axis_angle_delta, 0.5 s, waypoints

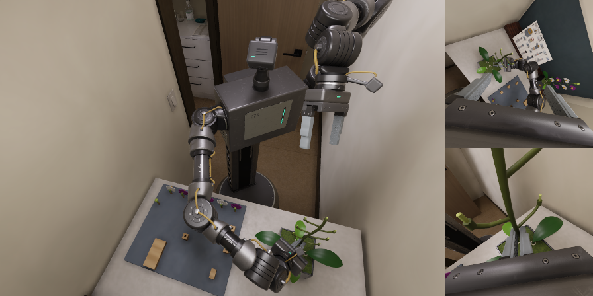R 593 -77 242, -26 82 -51, 93 35 8, 7. L 460 -57 685, 56 -31 -77, 8 -90 43, 110. Base. Camera 684 -368 1096, -58 16 -80, 35 94 -6

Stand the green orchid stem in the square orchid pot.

right position: 0.1 0.5 -4.0; rotation: 0.60 -0.47 -0.65 0.2; gripper: 0.0
left position: 0.0 -0.1 0.0
base: 0.0 0.0 0.0
